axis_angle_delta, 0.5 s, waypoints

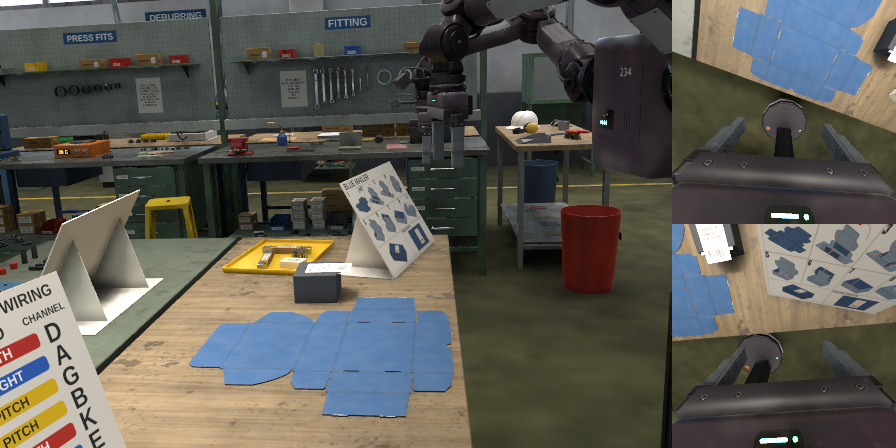R 399 -490 326, 5 3 -100, -27 -96 -4, 110. L 502 48 399, 0 0 -100, 0 -100 0, 110. Base. Camera 869 1282 575, -12 -97 -23, -99 13 -5

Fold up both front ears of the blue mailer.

right position: -4.0 0.0 -6.5; rotation: 0.53 0.03 -0.85 10.8
left position: 0.0 0.0 0.0; rotation: -0.42 -0.91 0.07 0.1
